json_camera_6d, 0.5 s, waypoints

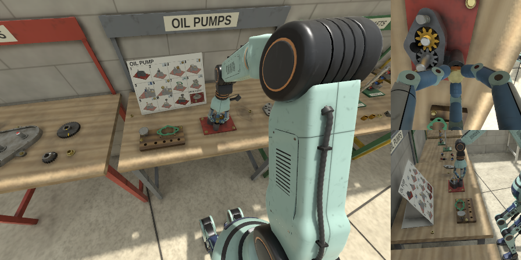R 116 -57 726, 0 61 79, -19 78 -60, 18, tips 0 -17 146, 15 8 146, -15 8 146. Base. Camera 633, 0 -61 -79
{"arm": {"position": [0.116, -0.057, 0.726], "rotation": [0.982, 0.150, -0.118, -0.191, 0.780, -0.596], "gripper": 0.018, "thumb": [0.000, -0.017, 0.146], "index": [0.015, 0.008, 0.146], "middle": [-0.015, 0.008, 0.146]}, "base": [0.000, 0.000, 0.000]}

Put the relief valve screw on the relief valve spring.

{"arm": {"position": [0.115, -0.054, 0.730], "rotation": [0.982, 0.150, -0.118, -0.191, 0.780, -0.596], "gripper": 0.004, "thumb": [0.000, -0.003, 0.139], "index": [-0.004, -0.002, 0.135], "middle": [0.004, -0.003, 0.135]}, "base": [0.000, 0.000, 0.000]}
